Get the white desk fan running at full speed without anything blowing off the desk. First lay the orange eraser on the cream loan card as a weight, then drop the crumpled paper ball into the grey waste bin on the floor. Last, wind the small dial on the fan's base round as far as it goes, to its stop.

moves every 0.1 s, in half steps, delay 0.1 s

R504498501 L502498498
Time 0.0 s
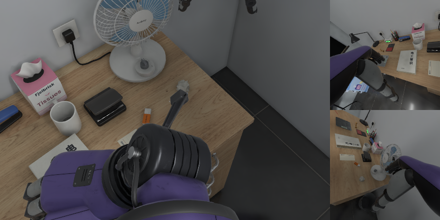C559 R534678449500600500401500513168t526482716i537682718m507683719r478684713l451681680e688631433 L463678304500600500599500487168t526518716i537318718m507317719r478316713l451319680e522589179

R505500489 L504498501
R507500475
R510502453
R509502433
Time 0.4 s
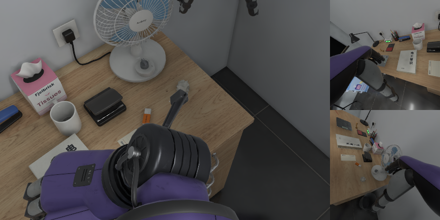C559 R535679444500600500401500513168t526482716i537682718m507683719r478684713l451681680e689632430 L463678305500600500599500487168t526518716i537318718m507317719r478316713l451319680e522589179

R500504419500500502500
R487504410500498502500
R473504408
R461504412
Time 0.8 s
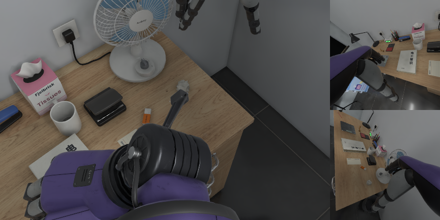C559 R533680425499600501401499514168t526481716i537682718m507683719r478684713l451681680e687638423 L463677305500600500599500487168t526518716i537318718m507317719r478316713l451319680e522589179

R455504424e415536473
R453502438498496502500
R462500453
R474500468
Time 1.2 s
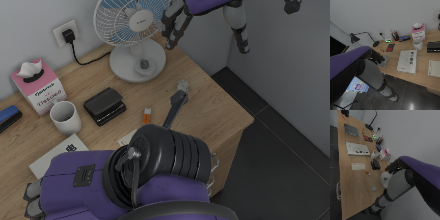C559 R523681411500600502401499513168t526481716i537682718m507683719r478684713l451681680e675643417 L463678305500600500599500487168t526518716i537318718m507317719r478316713l451319680e522589179

R486500484
hold
hold
hold
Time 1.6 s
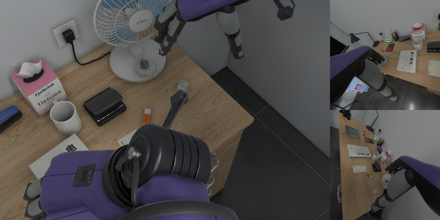C559 R520681408499600501401499512168t526481716i537682718m507683719r478684713l451681680e672644416 L463678305500600500599500487168t526518716i537318718m507317719r478316713l451319680e522589179

hold
hold
R504498501
hold
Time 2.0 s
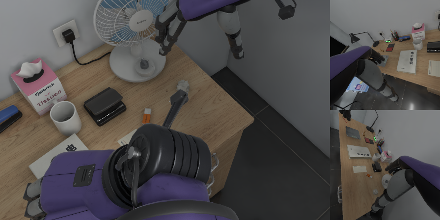C559 R520681408498600500401498512168t526481716i537682718m507683719r478684713l451681680e673644416 L463678305500600500599500487168t526518716i537318718m507317719r478316713l451319680e522589179

hold
R504498501
hold
hold
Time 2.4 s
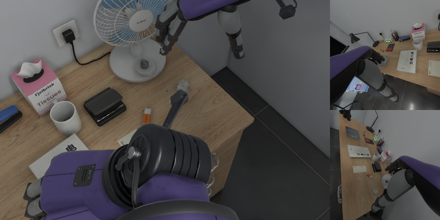C559 R521681409498600500401498512168t526481716i537682718m507683719r478684713l451681680e674644416 L463678305500600500599500487168t526518716i537318718m507317719r478316713l451319680e522589179

Ri498500500m500485500r500496501
Ri495500500m500447489r500457500l501482508
Ri492500499m502409453r502405470l507431507
Ri492500499m503415427r504399425l512393470
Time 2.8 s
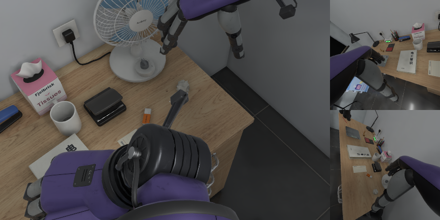C559 R521681409499600500401499512145t526482716i532682718m509624704r479633710l453654690e673644416 L463678305500600500599500487168t526518716i537318718m507317719r478316713l451319680e522589179

Ri496501500m501452428r504436414l510412424
Ri496502499m501485464r502481438l505460425
Rm501496488r501498475l500498458
Rm501499493r500500492l501501490
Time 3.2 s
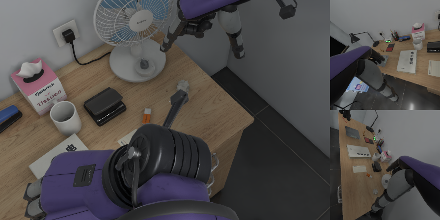C559 R521680409498600501401498512122t526481716i527682717m510577637r482569622l463566614e673644416 L463678305500600500599500487168t526518716i537318718m507317719r478316713l451319680e522589179

Rm501500493r500500497l501500497
Rr500501497l501500497
Rt500502501i499493502l500501495
R490498497t500510501i499483502
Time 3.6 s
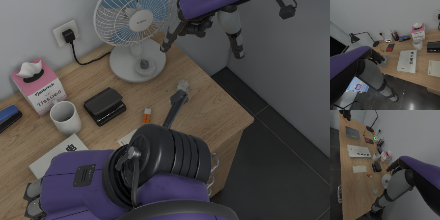C559 R521681409498600500401498512121t526481716i527681718m511576630r483570616l462568606e673644416 L463678305500600500599500487168t526518716i537318718m507317719r478316713l451319680e522589179

R472500495t500513502i500482502
R449502490t500513501i500488500
R427502485500498502500i500490500l501500500
R413502483t500504500i500489500
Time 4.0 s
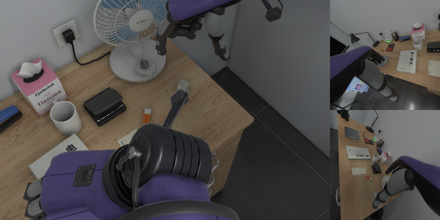C559 R510682407499600500401499511096t526496719i526661720m511576630r483570616l462568604e662646415 L463677305500600500599500487168t526518716i537318718m507317719r478316713l451319680e522589179

R406502482i500489500
R407500482501500506500t500503498i500489500
R415500483t500510500i500489500
R437500486t500511500i500489500
